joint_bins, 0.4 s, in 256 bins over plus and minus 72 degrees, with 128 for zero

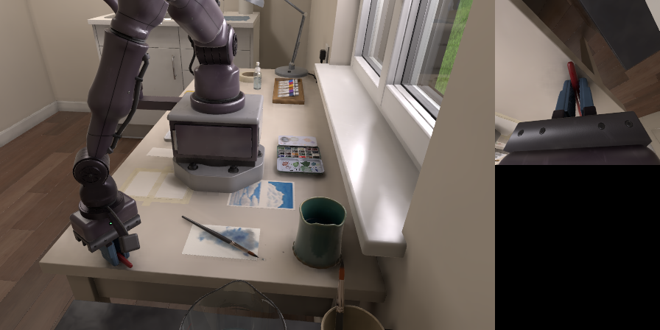R joints 2 56 -24 111 53 24 57, 338 -135 13, 0 0 -100, 84 -54 0, 11. Camera 760 147 459, -86 -9 -50, -10 99 0

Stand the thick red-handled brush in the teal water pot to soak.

126 117 129 137 126 128 124 0
